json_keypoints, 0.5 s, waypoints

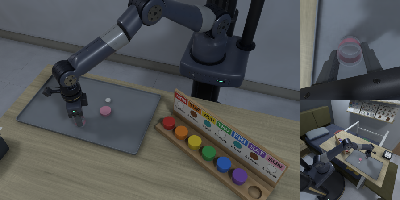R 579 -372 37, 1 0 -100, -84 -54 -1, 40. Base. Camera 1119 117 871, -63 -24 -74, -34 94 -1
{"arm": {"points": [578.1, -371.7, 157.2, 604.2, -355.4, 37.3, 553.4, -387.7, 37.0]}, "base": [0.0, 0.0, 0.000]}

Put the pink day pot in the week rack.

{"arm": {"points": [578.3, -371.9, 195.5, 602.3, -356.7, 75.7, 555.5, -386.4, 75.3]}, "base": [0.0, -0.1, 0.000]}
